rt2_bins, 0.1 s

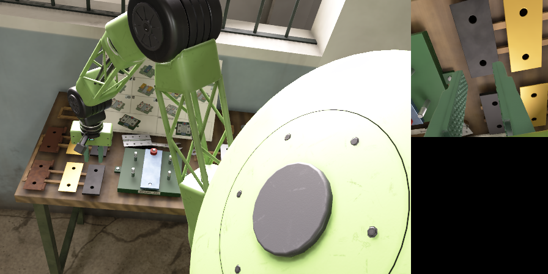R 639 59 90, 0 0 -100, 58 82 0, 30. Base. Camera -125 412 1003, 50 -54 -68, -62 -77 15

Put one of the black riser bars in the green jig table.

0 127 129 125 128 128 127 181 128 128 128
